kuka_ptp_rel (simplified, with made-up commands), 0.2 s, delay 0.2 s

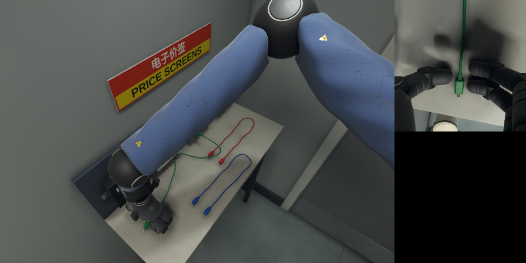R joints 108 15 -128 102 -55 10 -22, 739 -21 822, 1 0 -100, -96 -29 -1, 21, tips 0 -22 158, 15 21 160, -15 21 160. Torso joints 661. Camera 428 76 1597, 46 -48 -75, -73 -69 0

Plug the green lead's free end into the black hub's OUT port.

GRIP(11.6)
SET_thumb({thumb_x 0.0, thumb_y 2.6, thumb_z -0.2})
SET_index({index_x 0.0, index_y -3.4, index_z -0.5})
SET_middle({middle_x 0.0, middle_y -2.0, middle_z 0.0})
